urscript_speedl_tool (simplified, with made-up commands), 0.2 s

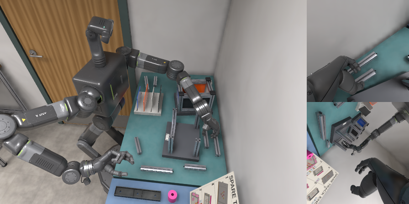R -128 774 398, 93 0 -36, 36 1 93, 43, tips 15 17 124, 24 75 125, 6 76 125, -10 40 66, -22 39 59. L 294 976 697, -20 98 2, -98 -20 8, 33, tips 15 -23 124, 24 -71 125, 6 -71 126, -10 -40 66, -22 -39 59. Base. Camera 1904, -2 70 71, 100 3 0

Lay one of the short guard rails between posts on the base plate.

right: speedl(in_tool([0.000, 0.000, 0.000, 0.00, 0.00, 0.00]), a=5)
right: rq_move(140)
right: set_thumb([0.000, 0.000, 0.000])
right: set_index([0.000, 0.000, 0.000])
right: set_middle([0.000, 0.000, 0.000])
right: set_ring([0.000, 0.000, 0.000])
right: set_little([0.000, 0.000, 0.000])
left: speedl(in_tool([0.000, 0.002, 0.012, 0.00, 0.00, 0.00]), a=5)
left: rq_move(167)
left: set_thumb([0.000, 0.000, 0.000])
left: set_index([0.000, 0.000, 0.000])
left: set_middle([0.000, 0.000, 0.000])
left: set_ring([0.000, 0.000, 0.000])
left: set_little([0.000, 0.000, 0.000])
set_base([0.000, 0.000, 0.00])
